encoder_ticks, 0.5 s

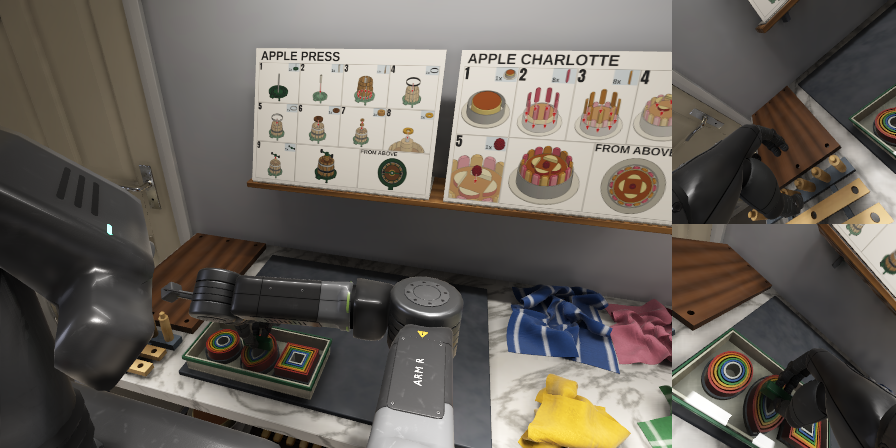R joints 89 2 -90 102 48 -96 95, 432 102 934, 3 -2 -100, 100 3 3, 8, tips 14 35 124, 23 58 125, 5 57 125, -11 43 56, -22 42 51. L joints 89 86 -75 120 74 -68 35, 430 381 1006, 0 0 -100, -100 3 0, 63, tips 15 -7 124, 24 -86 125, 6 -86 125, -10 -40 66, -21 -39 60. Torso joints 271. Base. Camera -76 -231 1505, 83 27 -48, 30 -95 -2
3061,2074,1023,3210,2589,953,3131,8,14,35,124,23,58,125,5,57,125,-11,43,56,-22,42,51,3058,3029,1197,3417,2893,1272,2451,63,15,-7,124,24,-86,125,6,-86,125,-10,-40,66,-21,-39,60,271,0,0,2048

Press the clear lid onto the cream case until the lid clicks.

3051,2074,1012,3207,2579,958,3135,0,18,63,112,22,45,119,5,43,118,-11,43,56,-22,42,50,3058,3029,1197,3415,2894,1273,2449,64,15,-8,124,24,-86,125,6,-86,125,-10,-40,65,-21,-39,60,270,0,0,2048
